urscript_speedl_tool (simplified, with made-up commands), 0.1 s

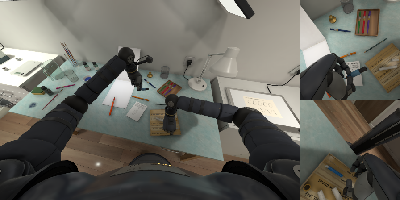R 125 645 230, -6 98 20, 5 20 -98, 10, tips 17 29 106, 18 65 108, 6 44 74, -10 40 66, -21 39 60. L -59 475 395, 11 81 -57, -9 -56 -82, 0, tips 17 -36 106, 19 -56 108, 6 -45 63, -10 -43 56, -21 -39 52. Base. Head 0 55. Camera 700, 0 82 57, 100 0 0

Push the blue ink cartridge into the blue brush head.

right: speedl(in_tool([0.049, 0.015, 0.105, -0.47, 0.18, 0.05]), a=5)
right: rq_move(236)
right: set_thumb([-0.010, -0.027, 0.018])
right: set_index([-0.010, 0.027, 0.018])
right: set_middle([0.000, 0.000, 0.010])
right: set_ring([0.000, 0.000, 0.010])
right: set_little([0.009, 0.000, 0.018])
left: speedl(in_tool([0.000, 0.000, 0.000, 0.00, 0.00, 0.00]), a=5)
left: rq_move(255)
left: set_thumb([0.000, 0.000, 0.000])
left: set_index([0.000, 0.000, 0.000])
left: set_middle([0.000, 0.000, 0.000])
left: set_ring([0.000, 0.000, 0.000])
left: set_little([0.000, 0.000, 0.000])
set_base([0.000, 0.000, 0.00])
set_head([0.00, 0.00])
